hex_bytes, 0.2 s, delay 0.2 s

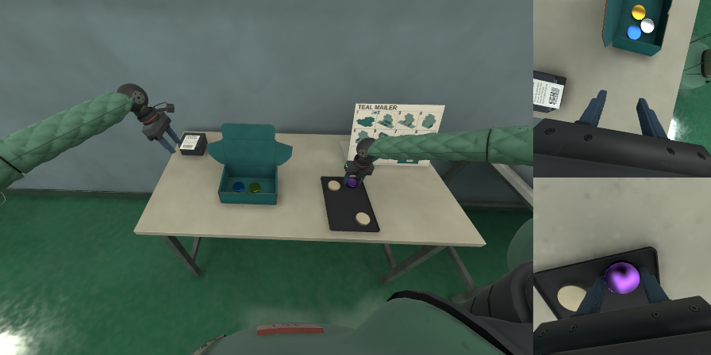R 409 754 638, 0 100 0, 100 0 -4, 55. L -365 530 638, 34 94 -1, -4 0 -100, 51. Base. Head -12 48. Camera 1553, 0 75 66, 100 0 0

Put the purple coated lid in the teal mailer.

8087FE71C8008008009117FF7F78078008008008A6800800800800800
